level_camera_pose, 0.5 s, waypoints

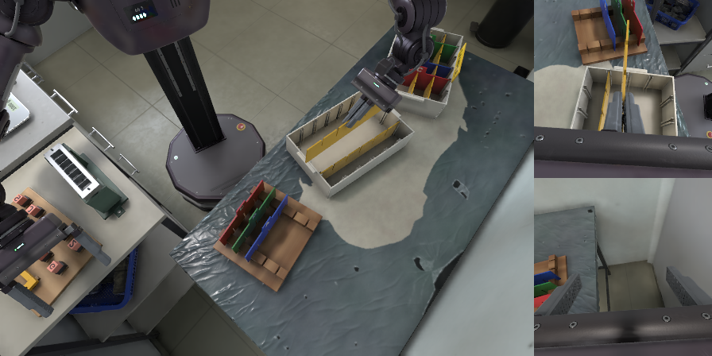R -369 536 47, 55 63 -55, -71 1 -70, 110. L 175 640 444, -59 68 -44, -59 1 81, 2. Base. Camera 825, -5 91 41, 100 5 0
R408634262555563445429501430110 L544660361441568456441501581002 B500500500

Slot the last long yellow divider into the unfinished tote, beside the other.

L549668368440569459444500583000
